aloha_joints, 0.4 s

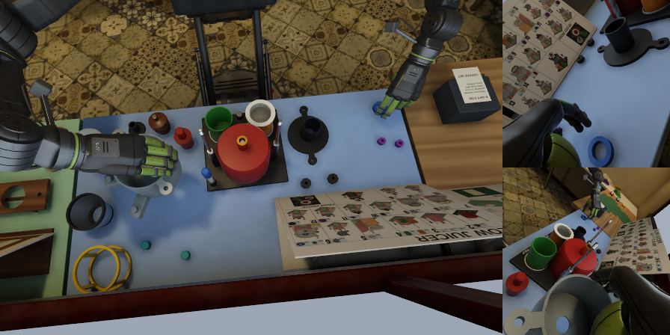R joints 92 45 -78 72 121 -87 -64, 520 -213 990, 0 1 -100, -7 100 1, 96, tips 15 -23 118, 21 112 121, 4 110 124, -13 105 121, -28 102 104. L joints 103 102 -121 110 100 -40 -34, 362 437 811, 3 2 -100, -84 54 -1, 60, tips 15 -10 125, 24 -84 126, 6 -85 125, -10 -40 66, -21 -39 60. Torso joints 352. Base. Camera 722 1 1513, -29 2 -96, 13 99 -2
[1.804, 1.775, -2.112, 1.925, 1.745, -0.695, -0.592, 0.62, 0.015, -0.010, 0.125, 0.024, -0.084, 0.126, 0.006, -0.085, 0.125, -0.010, -0.040, 0.066, -0.021, -0.039, 0.060, 1.599, 0.790, -1.362, 1.265, 2.116, -1.514, -1.122, 1.00, 0.015, -0.023, 0.118, 0.021, 0.112, 0.121, 0.004, 0.110, 0.124, -0.013, 0.105, 0.121, -0.028, 0.102, 0.104, 0.352, 0.000, 0.000, 0.000]

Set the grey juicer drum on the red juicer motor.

[1.759, 1.769, -2.077, 1.924, 1.754, -0.684, -0.595, 0.62, 0.015, -0.009, 0.125, 0.024, -0.084, 0.126, 0.006, -0.085, 0.125, -0.010, -0.040, 0.067, -0.021, -0.039, 0.059, 1.723, 0.854, -1.412, 1.414, 2.073, -1.367, -0.747, 1.00, 0.011, -0.009, 0.121, 0.020, 0.091, 0.127, 0.005, 0.096, 0.125, -0.012, 0.099, 0.123, -0.028, 0.103, 0.103, 0.352, 0.000, 0.000, 0.000]
